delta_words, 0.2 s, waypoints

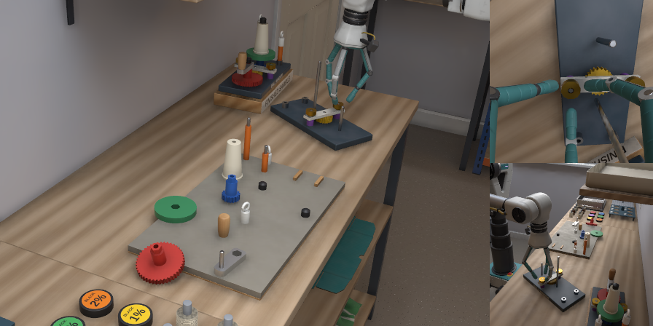R 284 668 1630, -6 100 1, -100 -6 -4, 38, tips 0 -26 199, 22 13 199, -22 13 199. Base. Camera 746, 3 47 88, 100 -6 0

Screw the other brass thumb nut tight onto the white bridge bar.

R down 7 tipnear 1 cw 8 tipright 3 close 2t500502500i498499500m502499500 B500500500
